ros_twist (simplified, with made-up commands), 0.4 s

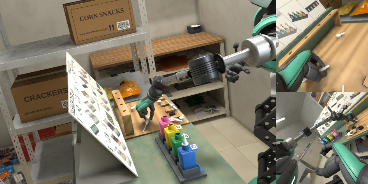R 197 -6 183, -59 80 -1, 81 59 -1, 51, tips 15 14 124, 24 80 126, 6 80 125, -10 40 66, -21 39 60. L 639 145 29, 1 -14 -99, -99 -11 0, 5, tips 17 -31 124, 18 -57 126, 7 -45 63, -10 -43 56, -22 -42 51. Base. Camera 68 1492 707, 38 -86 -34, -92 -34 -17

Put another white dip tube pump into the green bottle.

right_twist: {linear: {x: 0.000, y: 0.000, z: 0.000}, angular: {x: 0.00, y: 0.00, z: 0.00}}
right_gripper: {position: 0.051}
right_thumb: {thumb_x: 0.000, thumb_y: 0.000, thumb_z: 0.000}
right_index: {index_x: 0.000, index_y: 0.000, index_z: 0.000}
right_middle: {middle_x: 0.000, middle_y: 0.000, middle_z: 0.000}
right_ring: {ring_x: 0.000, ring_y: 0.000, ring_z: 0.000}
right_little: {little_x: 0.000, little_y: 0.000, little_z: 0.000}
left_twist: {linear: {x: 0.000, y: 0.000, z: 0.032}, angular: {x: 0.11, y: 0.00, z: 0.00}}
left_gripper: {position: 0.018}
left_thumb: {thumb_x: -0.002, thumb_y: 0.025, thumb_z: 0.000}
left_index: {index_x: -0.004, index_y: -0.032, index_z: 0.001}
left_middle: {middle_x: 0.000, middle_y: 0.004, middle_z: 0.014}
left_ring: {ring_x: 0.001, ring_y: 0.003, ring_z: 0.010}
left_little: {little_x: 0.000, little_y: 0.002, little_z: 0.007}
cmd_vel: {linear: {x: 0.000, y: 0.000}, angular: {z: 0.000}}
